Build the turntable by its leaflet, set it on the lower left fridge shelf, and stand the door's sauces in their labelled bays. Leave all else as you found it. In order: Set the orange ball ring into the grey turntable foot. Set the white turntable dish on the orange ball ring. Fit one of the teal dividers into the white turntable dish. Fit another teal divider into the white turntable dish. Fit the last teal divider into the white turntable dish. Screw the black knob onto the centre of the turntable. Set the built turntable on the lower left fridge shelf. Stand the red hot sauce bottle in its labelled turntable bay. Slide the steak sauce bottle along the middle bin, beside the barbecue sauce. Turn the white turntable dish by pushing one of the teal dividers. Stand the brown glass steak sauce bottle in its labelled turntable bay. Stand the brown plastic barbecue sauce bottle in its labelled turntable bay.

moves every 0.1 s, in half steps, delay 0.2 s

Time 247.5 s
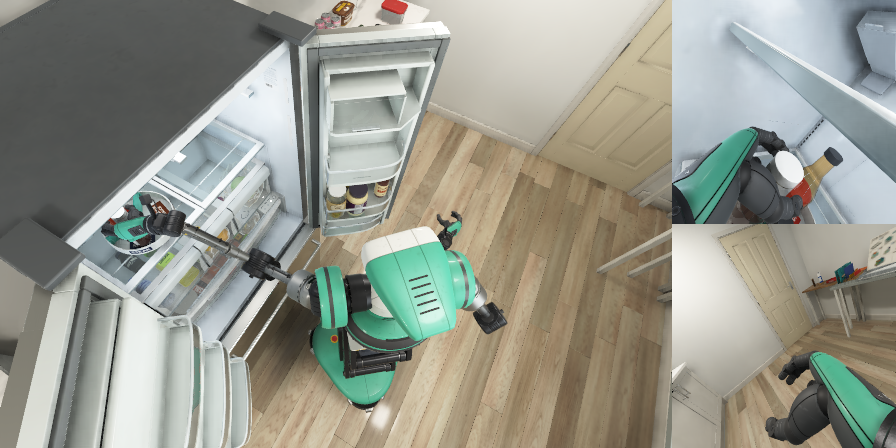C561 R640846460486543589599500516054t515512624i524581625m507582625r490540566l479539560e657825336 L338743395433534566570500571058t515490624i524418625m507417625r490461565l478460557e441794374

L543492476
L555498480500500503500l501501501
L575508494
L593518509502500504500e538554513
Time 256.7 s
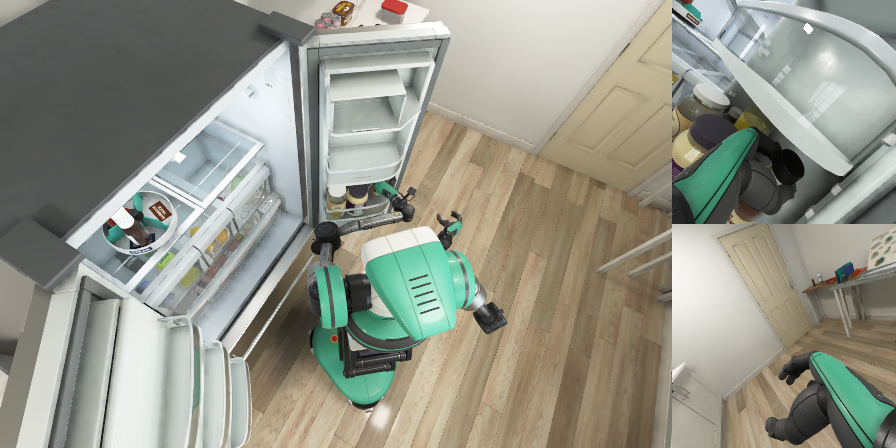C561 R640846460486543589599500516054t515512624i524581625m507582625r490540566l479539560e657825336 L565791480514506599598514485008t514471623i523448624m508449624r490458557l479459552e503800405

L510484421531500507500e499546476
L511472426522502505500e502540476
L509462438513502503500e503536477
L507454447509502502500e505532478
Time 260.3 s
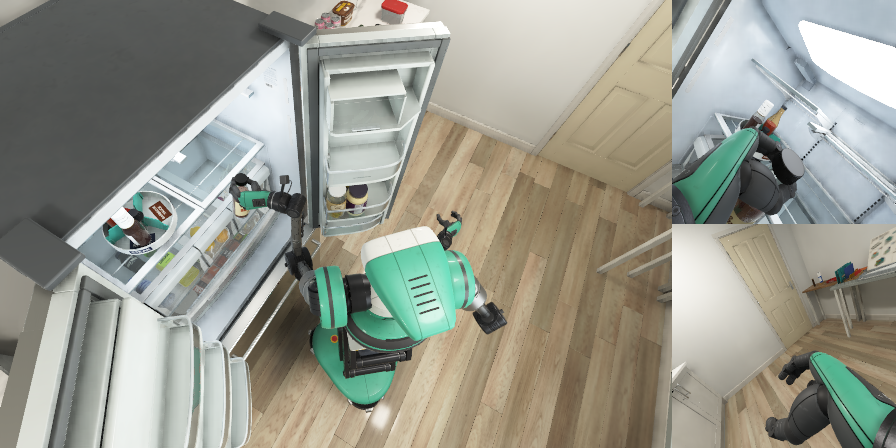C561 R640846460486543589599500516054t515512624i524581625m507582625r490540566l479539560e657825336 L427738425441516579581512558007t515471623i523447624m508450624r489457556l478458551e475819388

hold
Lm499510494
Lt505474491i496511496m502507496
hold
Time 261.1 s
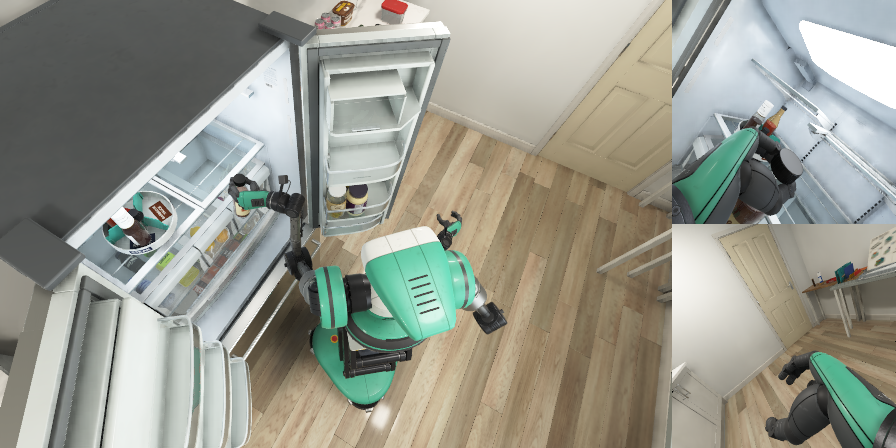C561 R640846460486543589599500516054t515512624i524581625m507582625r490540566l479539560e657825336 L427738426441516579581512558008t515470622i522446625m505449624r489457555l478458551e474819388

Lt504475492i498513495
Li496511496m498510495
hold
Li496513495
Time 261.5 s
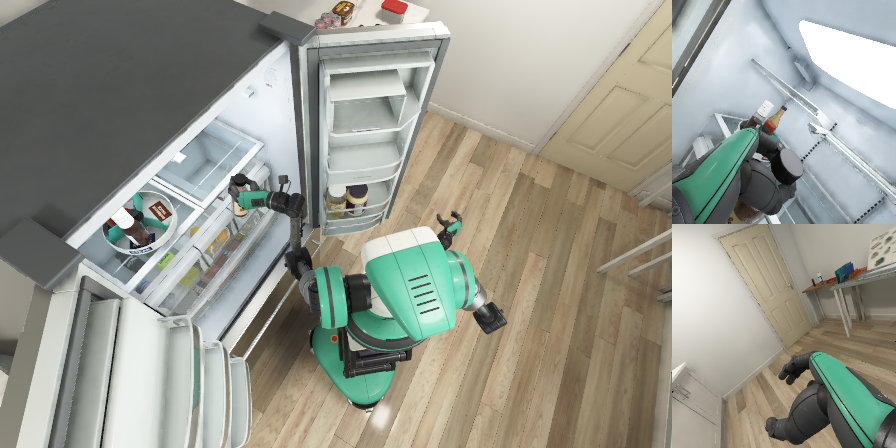C561 R640846460486543589599500516054t515512624i524581625m507582625r490540566l479539560e657825336 L427738426441516579581512558007t515470623i525447624m507450624r489457556l478458551e474819388

Li496515494m501508495
hold
L484494495501498498500
L453488485501494498500m498509495
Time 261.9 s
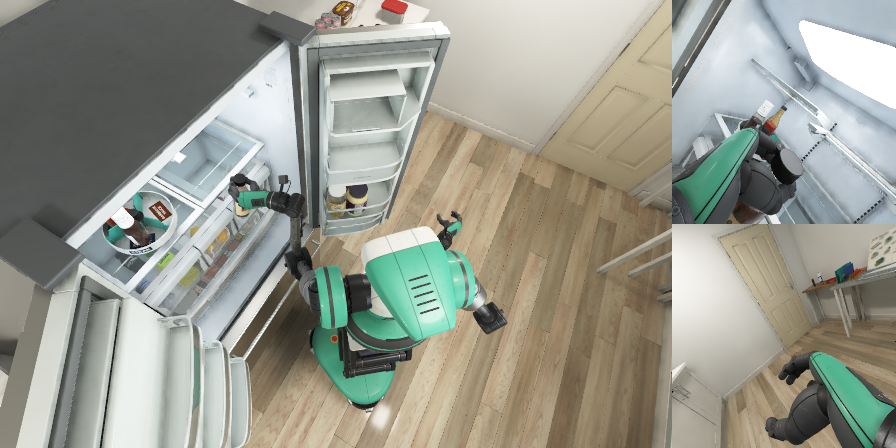C561 R640846460486543589599500516054t515512624i524581625m507582625r490540566l479539560e657825336 L427738426441516579581512558007t515470623i524446625m506450624r489457555l478458551e474819388

L423482474501492498500
L403478467503490497500e460476498
L393476464502490494500i496516493m501507496e454466499
L391472460502488491500e453458503
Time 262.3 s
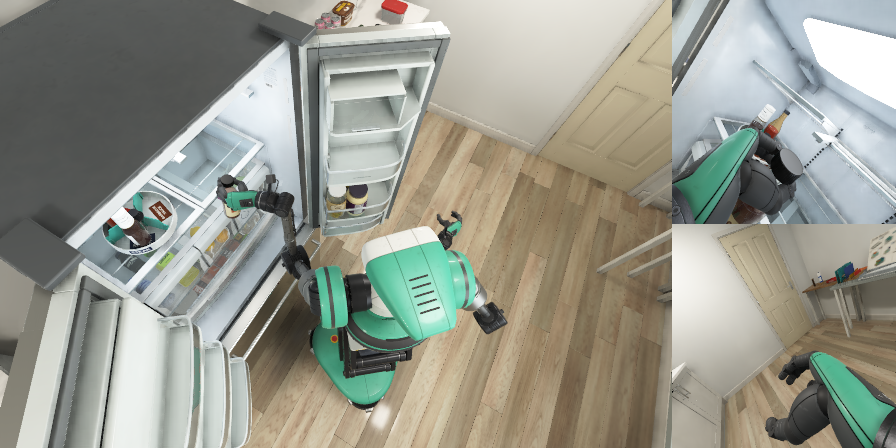C561 R640846460485543589599500516054t515512624i524581625m507582625r490540566l479539560e657825336 L415736422438516577578510561007t515470623i524446625m504450624r489457555l478458551e472816388

L395470461502488491500e455450505
L404470463502488488500t504476492i499517493m499507496e455444505
L420474468500490487500
L442480476499492489500
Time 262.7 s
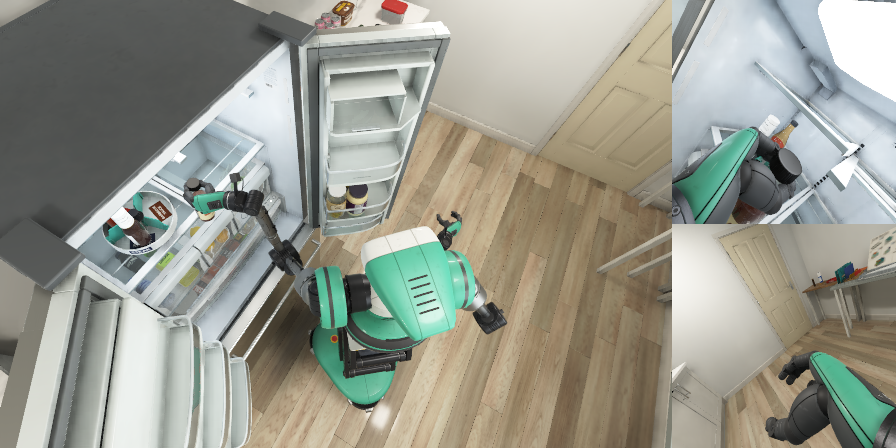C561 R640846460486543589599500516054t515512624i524581625m507582625r490540566l479539560e657825336 L391731415433519572574505568006t514470622i520446625m506451624r489457556l478458551e462808389

L466486485498494493500
L485490493500496497500i499517492m501506496
L497494497
hold
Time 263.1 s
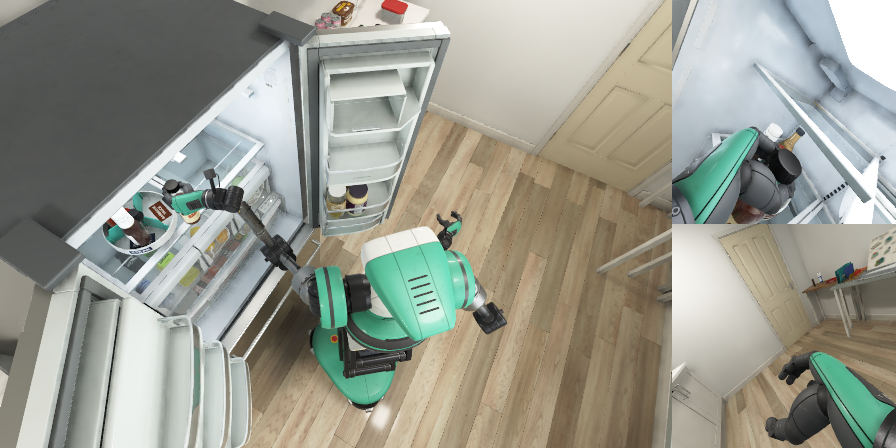C561 R640846460486543589599500516054t515512624i524581625m507582625r490540566l479539560e657825336 L380728411431525568570500571006t514470622i520446625m505451624r489457555l478458551e456798389

Li497513494m499508495
hold
hold
hold
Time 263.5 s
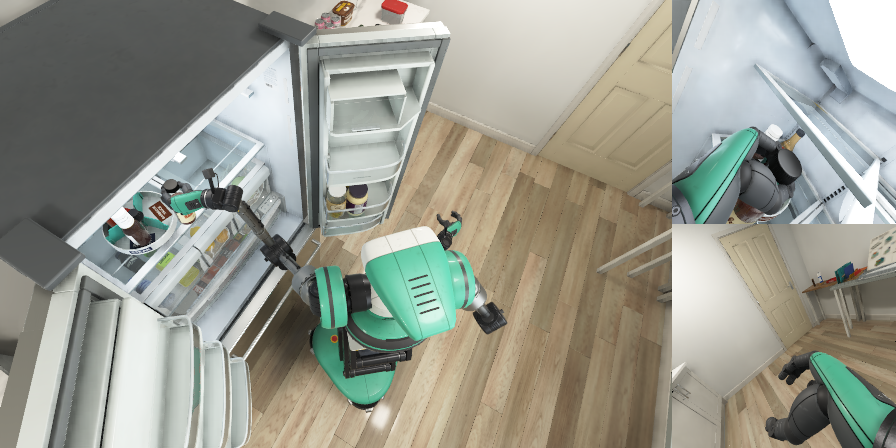C561 R640846460486543589599500516054t515512624i524581625m507582625r490540566l479539560e657825336 L380727411431524568570500571006t513469622i522448624m507451624r489457556l478458551e455798389

hold
hold
L504498498
hold
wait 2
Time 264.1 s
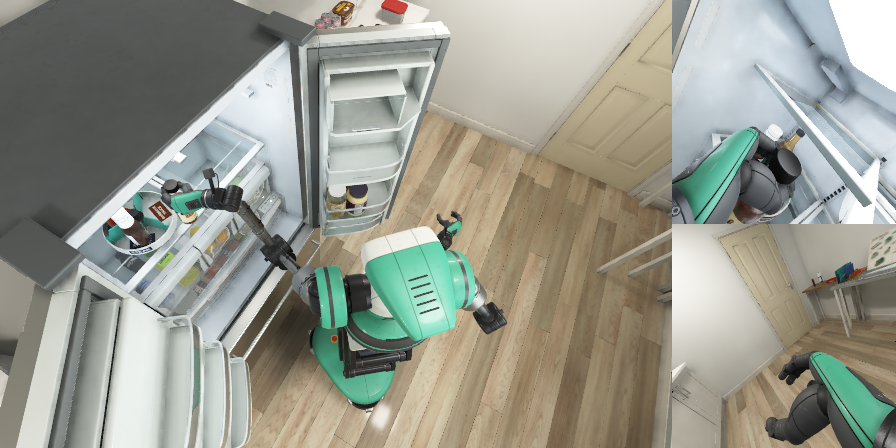C561 R640846460486543589599500516054t515512624i524581625m507582625r490540566l479539560e657825336 L380727411431524568570500571006t514469622i522447624m506451623r489457556l478458551e456798389

L472500509501506498500
L442502517503512500500
L425502522503514503500
L423502522503514503500
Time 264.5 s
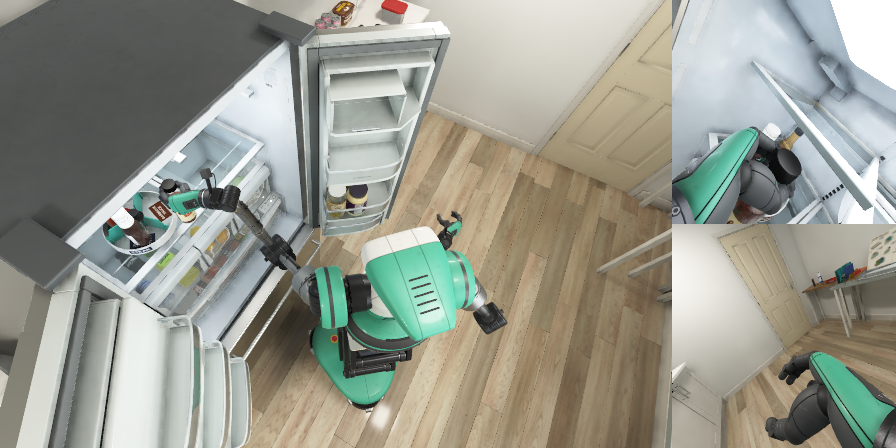C561 R640846460486543589599500516054t515512624i524581625m507582625r490540566l479539560e657825336 L376728412433524570572499569005t514469622i522447624m506451623r489457555l478458551e455797389

L427502520502514501500
L435504517497514500500e474480481
L443508516496512499500
L449516512497510497500
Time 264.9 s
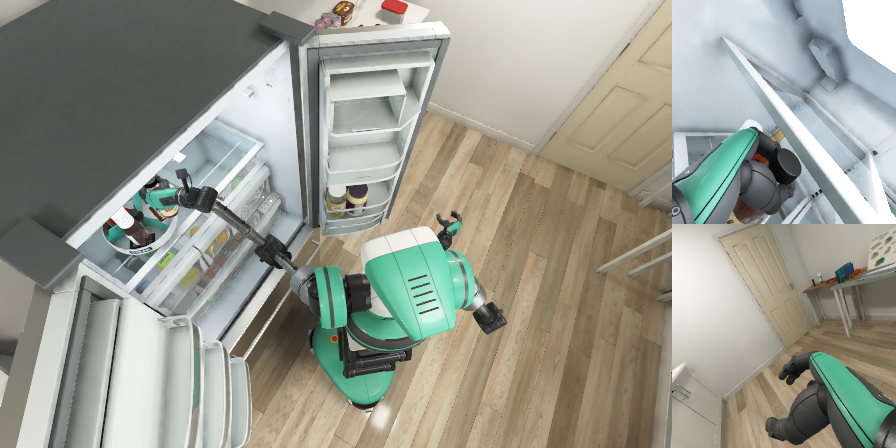C561 R640846460486543589599500516054t515512624i524581625m507582625r490540566l479539560e657825336 L360729418440523577579500561005t514469622i522447624m506451623r489457556l478458551e451793388

L457524511497508495500
L468530510495508496500
L482532506497506497500
L492532501497502497500
